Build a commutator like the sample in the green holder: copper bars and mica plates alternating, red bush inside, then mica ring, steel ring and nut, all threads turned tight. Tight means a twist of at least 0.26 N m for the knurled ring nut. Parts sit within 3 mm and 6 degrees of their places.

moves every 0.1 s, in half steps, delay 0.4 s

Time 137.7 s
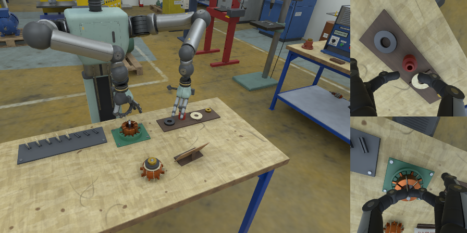C535 R445665486506600505567492574000t500490628i523577646m500505630r477577645e374565467 L517672519500600500533500594034t500527629i523397629m500475631r477397629e536568583

R496526500
R496524500e510510502
R498516501
R498508501
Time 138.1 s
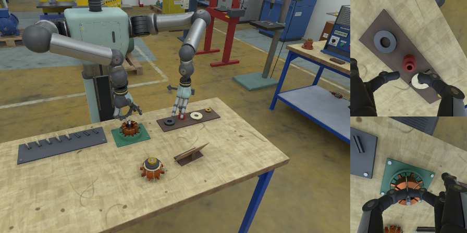C535 R446670487506600506567491574000t500490628i523577646m500505630r477577645e375568467 L518672519500600500533500594034t500527629i523397629m500475631r477397629e536568583

R496504502
hold
R498500501
hold
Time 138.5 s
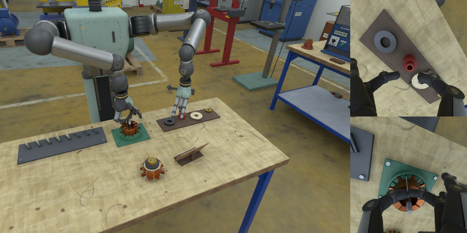C535 R445674487506600506567491574000t500490628i523577646m500505630r477577645e376570467 L518672519500600500533500594034t500527629i523397629m500475631r477397629e536568583

hold
Rt500502499m500496498
R496500502t500501499m500498499
Rt500499500m500501500
hold
Rt500499500m500501500
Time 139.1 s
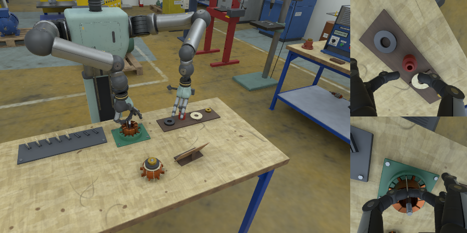C535 R446674486506600506567491574000t500490628i523577646m500505630r477577645e376570467 L518672519500600500533500594034t500527629i523397629m500475631r477397629e536568583

R498494501t500499500
R496480500t500496500m500503500
R491462500t500492500i500508496m500509500r500508496
R475446494t500493500i500514492r500514492
R455438490498498501500t500496500i500514492r500514492
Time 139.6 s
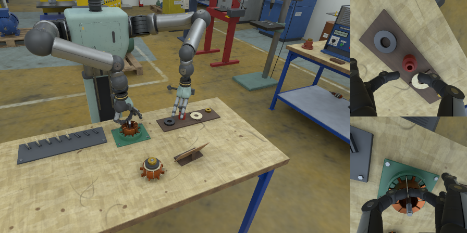C535 R445675487506600506567491574000t500489629i523577646m500507631r477577645e376570467 L518672519500600500533500594034t500527629i523397629m500475631r477397629e536568583

R426450480t500499500i500513491r500513492
R398470474497498504500t500501500i500512491r500510493e412474489
R381488469497498504500i500510492r500508494e395480491
R371496467497498504500r500507495
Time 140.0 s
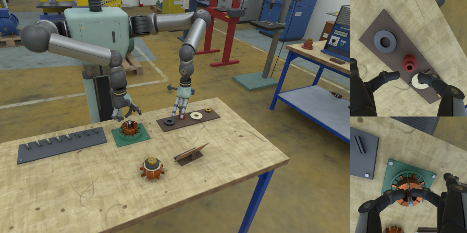C535 R442666485506600506567492574014t500482629i523586641m500514631r477586641e369564466 L518672519500600500533500594034t500527629i523397629m500475631r477397629e536568583

R365502465498498505500i500504497r500505496
R365510465496498506500
R373526466495498504500e392514515
R382540468497496504500
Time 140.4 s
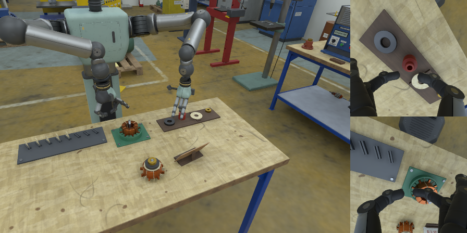C535 R420660479505600503566494575015t500483629i523600631m500516631r477598632e346560464 L517672519500600500533500594034t500527629i523397629m500475631r477397629e536568583

R404546475
R428546484499498503500r500503498
R458534491
R482516495r500504496
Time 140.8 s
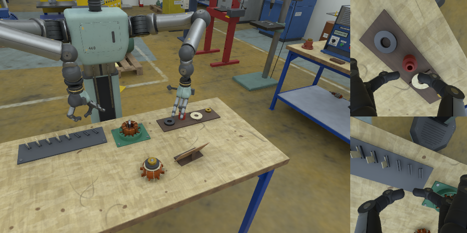C535 R392664471502600501564498576015t500483629i523603629m500516631r477599632e320563467 L517672519500600500533500594034t500527629i523397629m500475631r477397629e536568583

R496504500
R498500501498500501500
Rr500501499
hold
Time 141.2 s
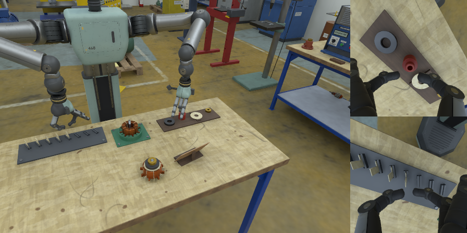C535 R378673467501600501563499577015t500483629i523603629m500516631r477601631e312569469 L517672519500600500533500594034t500527629i523397629m500475631r477397629e536568583

R499500503
R498502501500502500500
R497506499500504500500
R497512499
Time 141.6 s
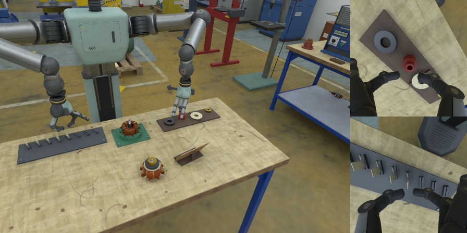C535 R378673467500600500563500577015t500483629i523603629m500516631r477603629e312569469 L517672519500600500533500594034t500527629i523397629m500475631r477397629e536568583

R498520501
R499524503
R499524503t500501500m500498500
R498518501t500505500m500495500
